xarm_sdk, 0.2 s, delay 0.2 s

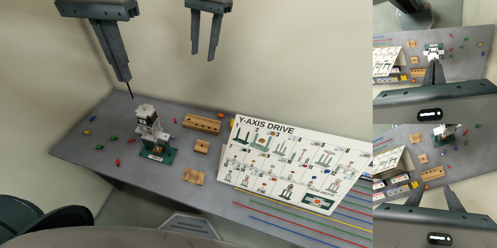R 624 32 1187, -1 0 -100, 57 82 0, 60. L 414 211 1212, 0 0 -100, 8 100 0, 3. Base. Head 9 50. Camera 131 14 1397, 63 10 -77, 15 -99 0
right.set_servo_cartesian([624.4, 31.9, 1187.3, -180.0, -0.5, 145.2])
right.set_gripper_position(399)
left.set_servo_cartesian([413.9, 211.3, 1211.9, -180.0, -0.3, 175.2])
left.set_gripper_position(21)
base.move(0.0, 0.0, 0.0)
head.move(8.7, 50.0)

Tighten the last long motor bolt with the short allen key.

right.set_servo_cartesian([624.6, 31.6, 1187.5, -180.0, -0.4, 145.2])
left.set_servo_cartesian([415.1, 221.7, 1188.4, -180.1, 0.1, 226.5])
left.set_gripper_position(3)
head.move(8.7, 49.8)
